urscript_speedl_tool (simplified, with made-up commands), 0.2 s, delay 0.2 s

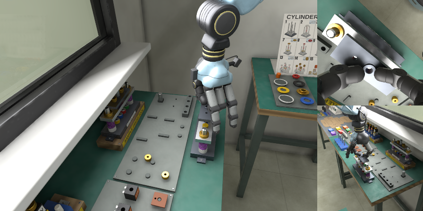R 131 425 547, -1 100 2, 37 2 -93, 14, tips 0 -21 158, 30 94 177, 0 16 160, -30 95 176. Camera 561, -4 60 80, 100 7 0

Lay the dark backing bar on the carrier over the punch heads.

speedl(in_tool([0.001, -0.002, 0.023, 0.00, 0.00, 0.00]), a=5)
rq_move(255)
set_thumb([0.000, 0.000, 0.000])
set_index([0.000, 0.000, 0.000])
set_middle([0.000, 0.000, 0.000])
set_ring([0.000, 0.000, 0.000])
